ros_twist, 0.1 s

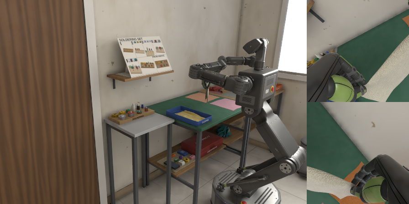R 521 -178 203, -1 -1 -100, 95 30 -1, 0, tips 15 41 125, 21 56 125, 4 53 126, -13 47 122, -28 49 109. L 426 0 202, 2 1 -100, -96 -28 -2, 0, tips 16 -37 125, 23 -50 126, 4 -46 125, -12 -47 122, -28 -49 109. Base. Camera -643 1693 711, 67 -67 -31, -71 -71 0

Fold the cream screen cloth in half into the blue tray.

right_twist: {linear: {x: 0.000, y: 0.000, z: 0.000}, angular: {x: 0.00, y: 0.00, z: 0.00}}
right_gripper: {position: 0.001}
right_thumb: {thumb_x: 0.000, thumb_y: 0.000, thumb_z: 0.000}
right_index: {index_x: 0.000, index_y: 0.000, index_z: 0.000}
right_middle: {middle_x: 0.000, middle_y: 0.000, middle_z: 0.000}
right_ring: {ring_x: 0.000, ring_y: 0.000, ring_z: 0.000}
right_little: {little_x: 0.000, little_y: 0.000, little_z: 0.000}
left_twist: {linear: {x: 0.000, y: 0.000, z: 0.000}, angular: {x: 0.00, y: 0.00, z: 0.00}}
left_gripper: {position: 0.000}
left_thumb: {thumb_x: 0.000, thumb_y: 0.000, thumb_z: 0.000}
left_index: {index_x: 0.000, index_y: 0.000, index_z: 0.000}
left_middle: {middle_x: 0.000, middle_y: 0.000, middle_z: 0.000}
left_ring: {ring_x: 0.000, ring_y: 0.000, ring_z: 0.000}
left_little: {little_x: 0.000, little_y: 0.000, little_z: 0.000}
cmd_vel: {linear: {x: -0.025, y: -0.007}, angular: {z: 0.30}}
